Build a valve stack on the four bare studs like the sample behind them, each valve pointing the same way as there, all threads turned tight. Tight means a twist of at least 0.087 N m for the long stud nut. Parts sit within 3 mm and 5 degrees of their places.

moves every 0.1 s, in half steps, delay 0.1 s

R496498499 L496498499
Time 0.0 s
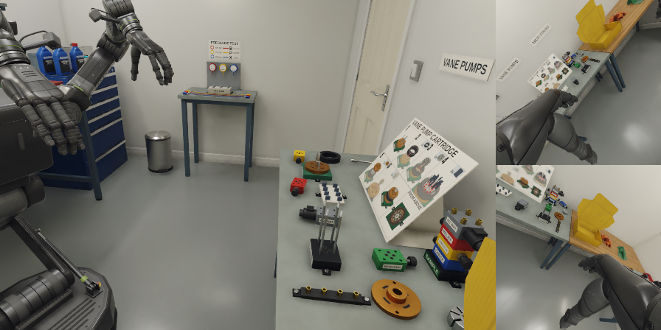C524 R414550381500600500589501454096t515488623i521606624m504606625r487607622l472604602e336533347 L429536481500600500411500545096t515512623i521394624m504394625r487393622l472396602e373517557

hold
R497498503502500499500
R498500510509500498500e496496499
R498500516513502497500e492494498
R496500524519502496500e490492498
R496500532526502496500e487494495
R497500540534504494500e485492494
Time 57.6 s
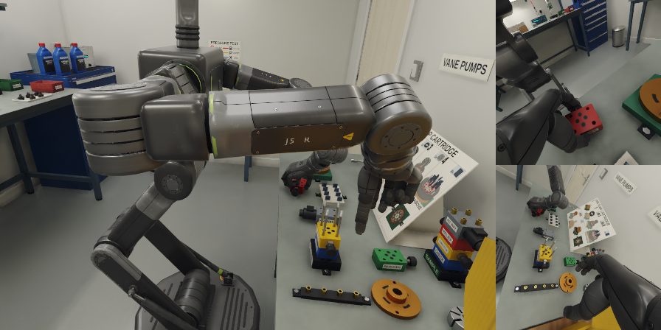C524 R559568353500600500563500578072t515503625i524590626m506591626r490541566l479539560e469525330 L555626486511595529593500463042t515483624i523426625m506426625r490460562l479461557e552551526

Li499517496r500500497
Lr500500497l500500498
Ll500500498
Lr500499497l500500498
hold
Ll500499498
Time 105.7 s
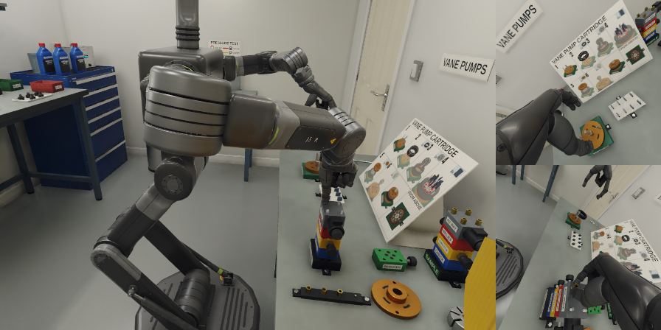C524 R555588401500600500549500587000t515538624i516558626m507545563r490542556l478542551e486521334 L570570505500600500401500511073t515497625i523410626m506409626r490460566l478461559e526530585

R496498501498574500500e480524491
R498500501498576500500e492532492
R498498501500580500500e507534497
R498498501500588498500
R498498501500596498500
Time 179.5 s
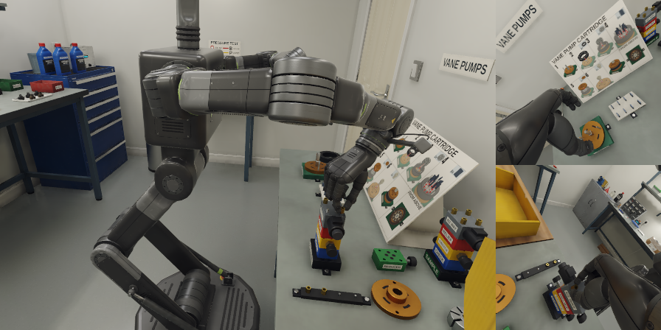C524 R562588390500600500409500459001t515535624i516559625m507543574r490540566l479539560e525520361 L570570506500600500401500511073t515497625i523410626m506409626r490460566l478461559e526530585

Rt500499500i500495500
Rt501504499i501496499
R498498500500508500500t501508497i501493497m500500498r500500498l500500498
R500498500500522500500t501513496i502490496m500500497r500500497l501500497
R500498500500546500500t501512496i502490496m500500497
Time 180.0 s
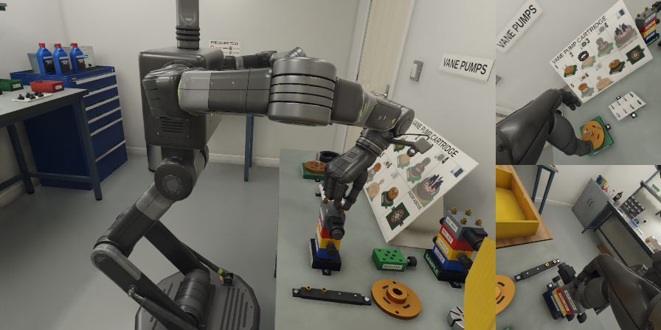C524 R562588390500600500407500464000t515536624i516557625m507543572r490540564l479539558e525520361 L570570506500600500401500511073t515497625i523410626m506409626r490460566l478461559e526530585

R498498500500570500500i502489496m500500497r500500497l501501497e491508486
R498498500500596498500m500500497r500500497
R498498500500616498500m500500497l500500498e468506462
R498498500500628498500t503511497m500500497r500500497l500500498
R499498498502630500500e438506440
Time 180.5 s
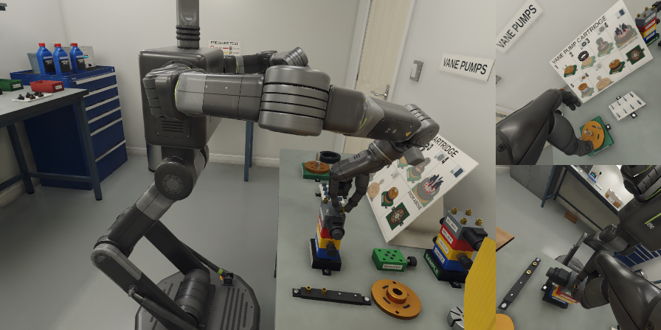C524 R562588390500600499409501541000t514537624i516557625m507544568r490540560l479540554e519522354 L570570505500600500401500511073t515497625i523410626m506409626r490460566l478461559e526529585

R499498498502628500500m500500497r500501497l500501498 Le503508497
R499498498500630500500e412502436
R498500500500628498500m500500497r500501498l500501498
R498498500500628498500e395498442
R497500497500624498500
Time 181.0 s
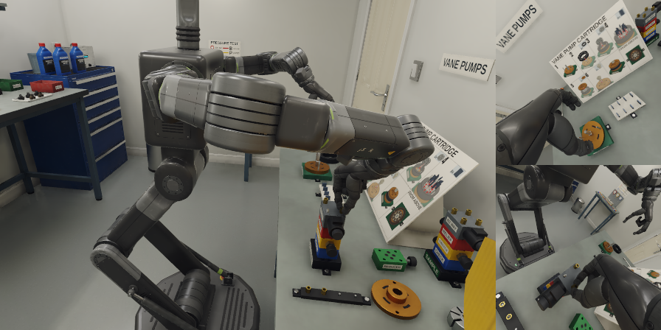C524 R562588390500600500482500598000t515537624i516557625m507544564r490541557l478541552e503523342 L570570505500600500401500511073t515497625i523410626m506409626r490460566l478461559e526530585

R499500498500616498500m500501499r499501499l500501499
R498498500500604498500e422494473
R498498500499588498500
R498498500499580498500
R498500500500576500500
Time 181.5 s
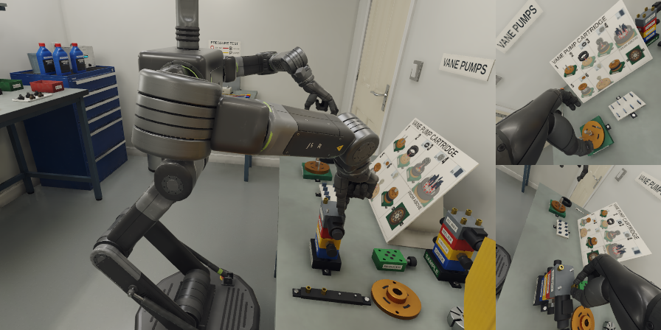C524 R562588390500600500568500573000t515538624i516558626m507545563r490542556l478542551e482522333 L570569506500600500401500511073t515497625i523410626m506409626r490460566l478461559e526530585

R498500501500576500500e478518491
R498500500500576500500e491532494
R498500500500578500500
R500498500500586500500
R500498500500592500500
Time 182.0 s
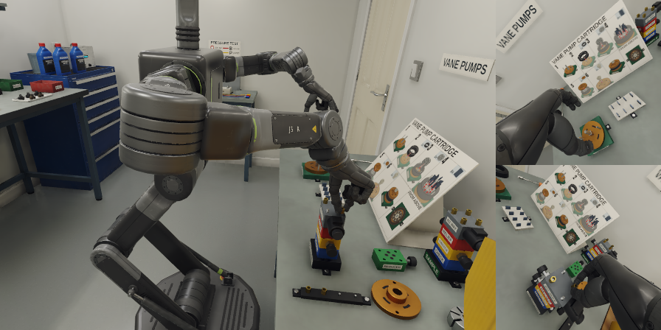C524 R561588390499600500598501518000t515538624i516558626m507545563r490542556l478542551e481526332 L570569505500600500401500511073t515497625i523410626m506409626r490460566l478461559e526530585

R500498500500598500500
R500498500500610500500
R500498500500622500500e615482552
R500498500498630500500
R500498500498630500500e616490573
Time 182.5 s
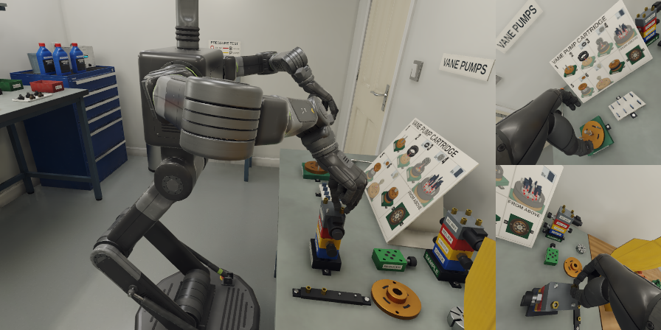C524 R561588390500600501574501432000t516537624i516557625m507545563r490542556l478542551e502523341 L570569505501600500401500511073t515497625i523410626m506409626r490460566l478461559e526530585

R498500500498632500500e605484578
R498498500500626502500e585464576
R498498500500610502500e564452569
R498498500500584502500e540462549
R498498500500548500500
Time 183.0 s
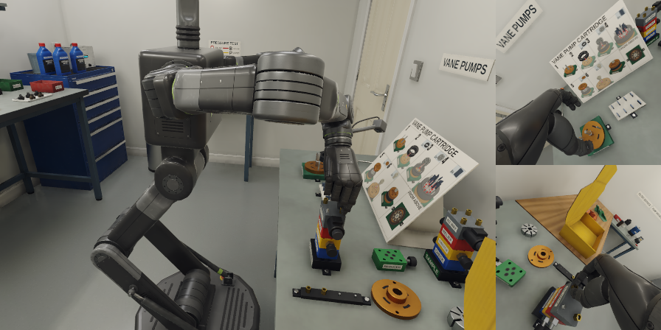C524 R562589390500600500489500401000t515537624i516557625m507545563r490542556l478542551e521516357 L571570506500600500401500511073t515497625i523410626m506409626r490460566l478461559e526530585

R499498498500518500500
hold
hold
R498498500t502510497i501490497r500501500
R498496500t501505499i500495499
R498496500500490500500t500499500i501500500r500499500
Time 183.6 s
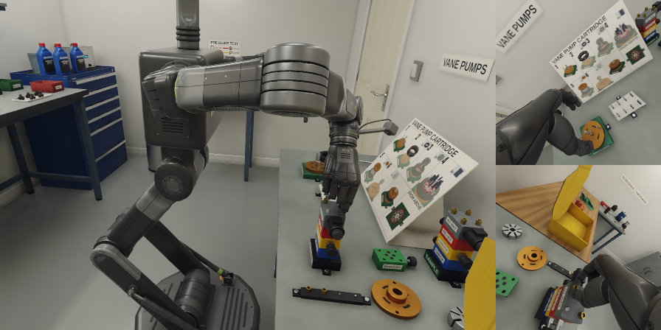C524 R562588390500600500481500402000t515537624i516557626m507545563r490542556l478542551e522516358 L570570506500600500401500511073t515497625i523410626m506409626r490460566l478461559e526530585

R498498500500478500500t500499500i500501500r500499500
R498498500500454500500t500498500i500502500
R499498498500432500500t500498500
R497498497500404500500t500496499i500504499e449488455
R497498497500384500500t500497500
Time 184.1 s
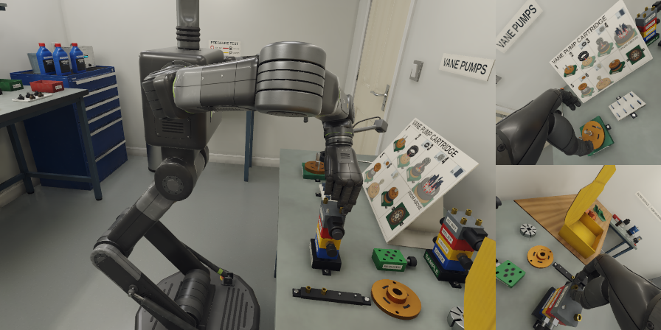C524 R562588390500600500515500401004t515533625i516559626m507545563r490541556l478542551e516514353 L571570506500600500401500511073t515497625i523410626m506409626r490460566l478461559e526530585

R496498499500374500500t500498500e406498428
R498498500500372500500m500499503r500500503l500499501
R498498500500376500500m500500504r500499504l501498505
R498498500500378498500i499500501m500498506r500499507l500499504e383534439
R498498500502390499500m500500507l501498504
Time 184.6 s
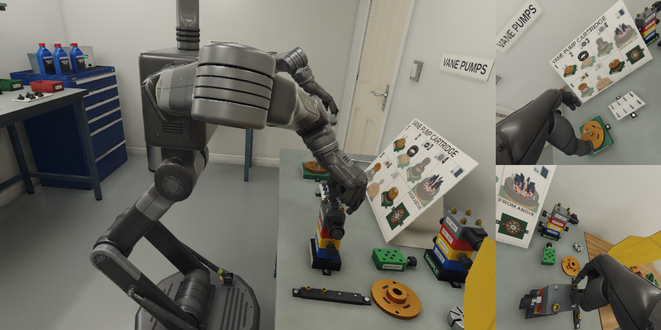C524 R561588390499600499592501461008t514531625i516563625m507544566r490541559l478540554e492518337 L570569505500600500401500511073t515497625i523410626m506409626r490460566l478461559e526531585

R500498500502402499500i499500500r500500504l501498503
R500498500502412500500m499501504l501499503
R502500499500416500500r500500502
R502498499500422500500m500500502l500500502
R502498500500424498500m500500501r500500501e497518497
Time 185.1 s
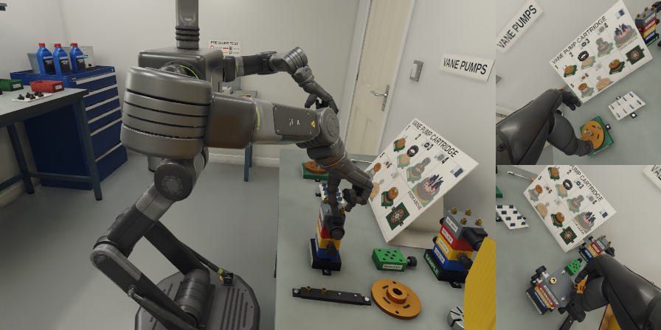C524 R561589390499600500593501538008t514531625i515563625m506544573r490540565l479539558e480522333 L570569505500600500401500511073t515497625i523410626m506409626r490460566l478461559e526530585

R502496500500422498500l500500501
R500500502500418500500
R500498502500416500500
R498500501500410500500
R500498502500396500500
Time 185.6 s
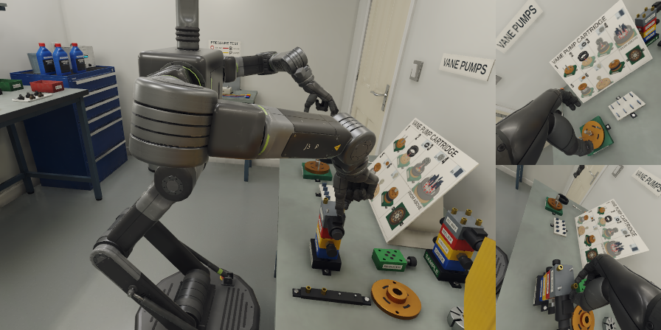C524 R562588390500600500551500586007t515531624i515563625m506544574r490540566l479539559e486525334 L570569505500600500401500511073t515497625i523410626m506409626r490460566l478461559e526530585

R500498502500384500500t500499500
R499498504500374500500
R499498504500370500500e604500556
R499498504500370502500
R500498502500370502500e596492570
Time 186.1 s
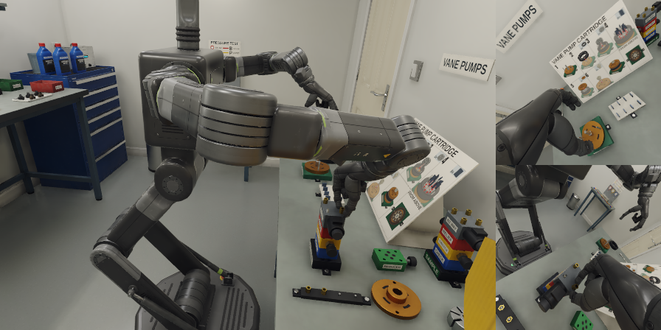C524 R562588390501600500457500590008t515531624i515563625m506544574r490540566l479539559e508526344 L570569505500600500401500511073t515497625i523410626m506409626r490460566l478461559e526530585

R498500501498370500500
R498498500498370500500e566492561
R496500499496370499500e551486553
R499498498496376499500
R498496500498392500500e527474533
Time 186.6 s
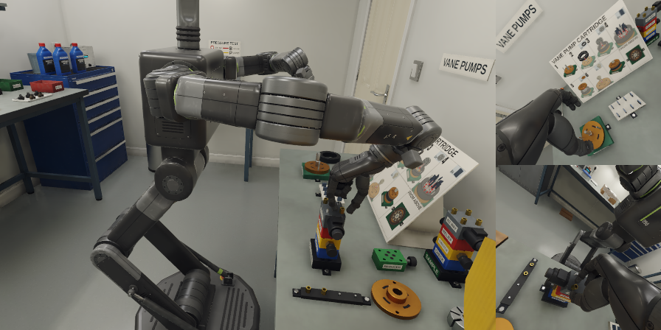C524 R562589390500600501400500506008t515531624i515563625m506544574r490540566l479539559e523524358 L570570506500600500401500511073t515497625i523410626m506409626r490460566l478461559e526530585

R498498500498418500500e515470524
R499496498498452500500
hold
R499498498
hold
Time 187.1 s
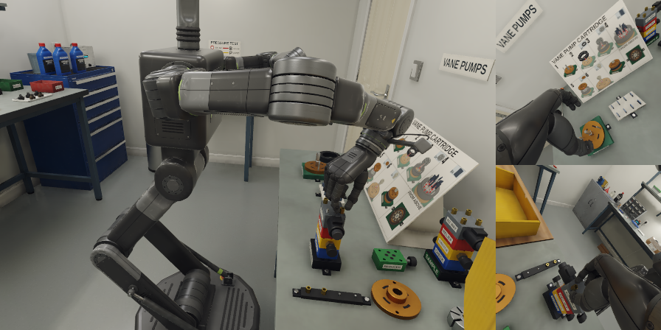C524 R562588390500600500409500458008t515531624i515563625m506544574r490540566l479539559e525520361 L570570506500600500401500511073t515497625i523410626m506409626r490460566l478461559e526530585

Rt500501500i500499500
Rt500505500i500495500
R498498501500502500500
Rt500505500i501495500
R498498500500504500500t500505500i501495500
Rt500503500i500498500
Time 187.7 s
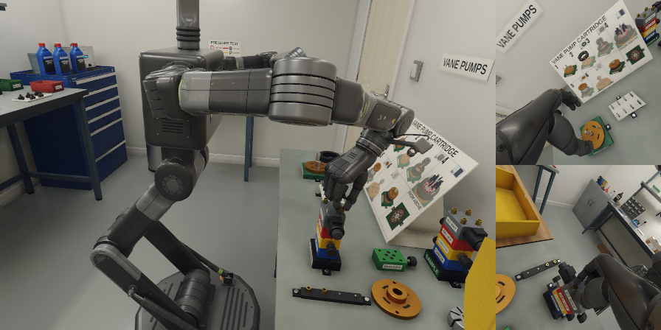C524 R562588390500600500409500459001t515535625i516558626m506544574r490540566l479539559e525520361 L570570506500600500401500511073t515497625i523410626m506409626r490460566l478461559e526530585

Rt500504498i500496498
R498500500500508500500t501508497i501491497m500500497r500500498l500501498
R498500500500518498500t501511496i502488496r500500497l501500497
R498498500500538498500i502489496m500500497l501501497e497504495
R498498500500560498500t502511496i502489496m500500497r500500497l501501497
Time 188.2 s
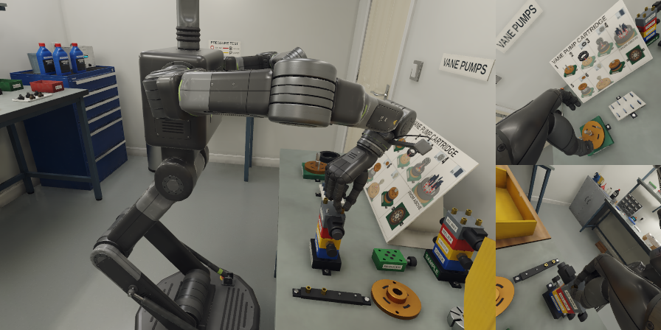C524 R562589390500600500405500467000t515537624i516557626m506544572r490540564l479539557e525521360 L570570506500600500401500511073t515497625i523410626m506409626r490460566l478461559e526530585

R498498500500588500500m500500497r500500497e485508478
R498498500500610500500m500500497l500500498
R498498500500624500500m500500497r500500497l500500498e454508450
R498498500502628499500
R499498498502628499500m500500497r500501497l500501498e427502435 Le500502502
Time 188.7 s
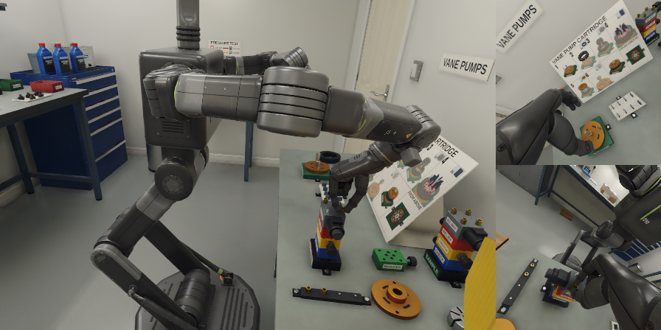C524 R562589390500600499412500547000t515537624i516557625m506544567r490540560l479540553e517523351 L571570506500600500401500511073t515497625i523410626m506409626r490460566l478461559e526531585

R499498498500628498500
R499498498500628498500t502511497m500500497r500501498
R499500498500628498500m500501498r500501499l500501499e395502440
R499498498500624498500
R498498500500616498500
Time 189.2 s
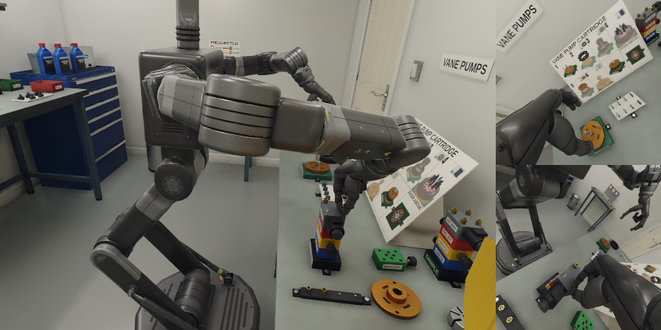C524 R562589390500600499498501600000t515537624i516557626m506545563r490542557l478541551e495523337 L570569506500600500401500511073t515497625i523410626m506409626r490460566l478461559e526530585

R498500500500606498500m500500499r500501499e424494474
R498498500500592498500
R498498500500582498500
R498498500500576498500e463508489
R498500500500576498500e475518492
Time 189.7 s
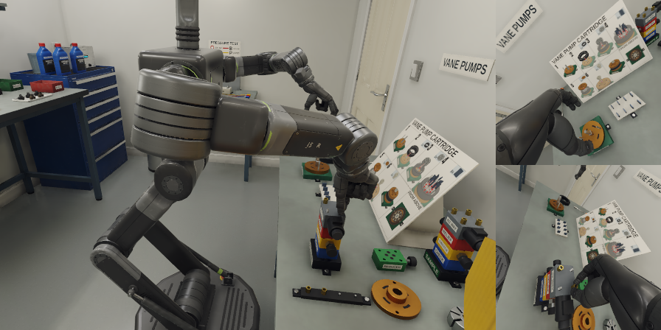C524 R562588390500600500571500571000t515537624i516557626m506545563r490543556l478542551e481523333 L570569506500600500401500511073t515497625i523410626m506409626r490460566l478461559e526531585

R498500500498576500500e487526493
R498498500498580500500
R498498500500584500500
R498498500500592500500
R498498500500600500500
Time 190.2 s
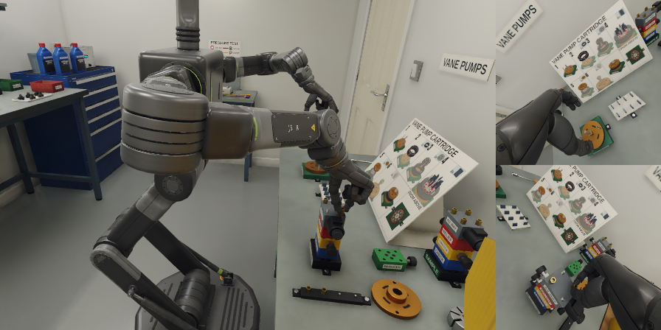C524 R561589390500600500598500521000t515538624i516558626m506545563r490543556l478542551e481526332 L570570505500600500401500511073t515497625i523410626m506409626r490460566l478461559e526531585

R500500500500612500500
R500498500500622498500
R500498500500628498500
R498498500498630500500e617490571
R498500500500632502500e607484577 Le500498498
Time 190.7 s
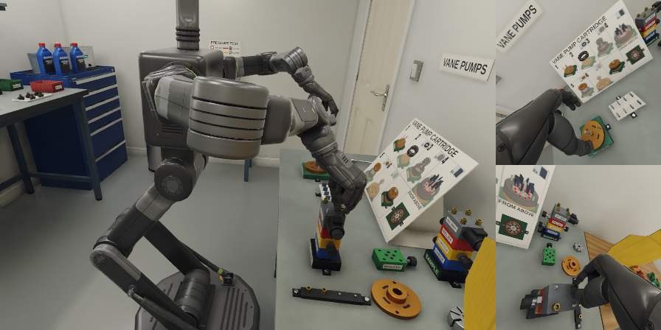C524 R561589390501600501568500427000t515537624i516557625m506545562r490543556l478542551e507524344 L570569505500600500401500511073t515497625i523410626m506409626r490460566l478461559e526531585

R498498501500628502500e590460579
R498498500500610500500e564456567
R498496500498590500500e544450556
R498498500500554500500
R498496500500524500500
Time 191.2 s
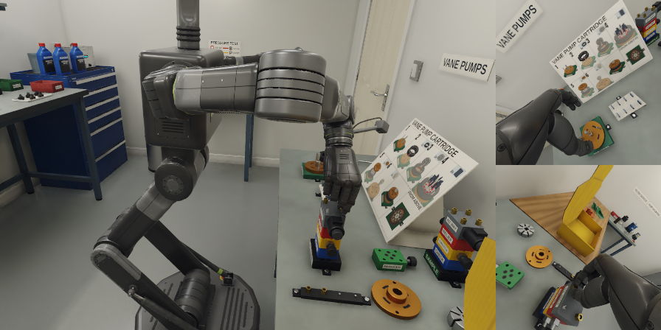C524 R561589390501600500485500401000t515537624i516557625m506545562r490543556l478542551e521515358 L571570506500600500401500511073t515497625i523410626m506409626r490460566l478461559e526531585

hold
Rt503511496
R498498500
Rt502506498i501494498
R498496500500500500500t499500500i500499500
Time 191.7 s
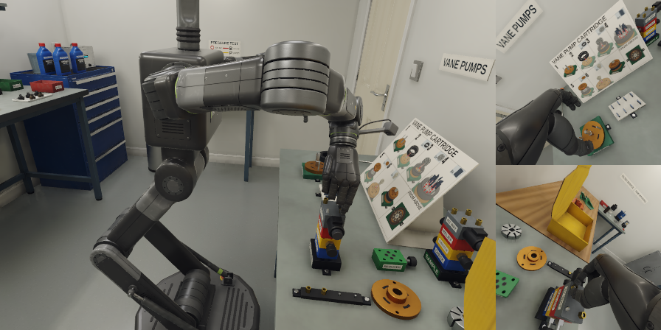C524 R561589390500600500480500402000t515537624i516557625m506545562r490543556l478542551e522515358 L570570506500600500401500511073t515497625i523410626m506409626r490460566l478461559e526531585

R498496500500496500500t500499500i500501500
R498496500500486500500t500499500i500502500
R498498500500468500500t500498500i500502500
R498498500500444500500t500497500i500503500e478488480
R499498498500418500500t500497500i499503500
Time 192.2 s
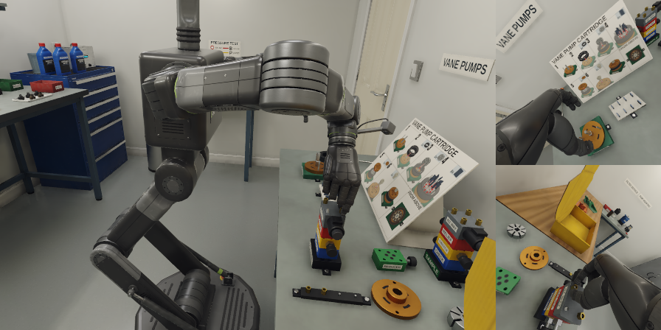C524 R562589390500600500494500400003t515534624i516559626m506545562r490543556l478542551e520514356 L571570506500600500401500511073t515497625i523410626m506409626r490460566l478461559e526531585

R497498497500392500500t500497500m500499504r500500503l501498502e440490449
R497500497500378500500r500499504l501497503
R496500499500372500500m500499508r500497504l500498505
R498498500500372500500m500500505r500498505
R498498500500374500500m500500503r500499505l500500503
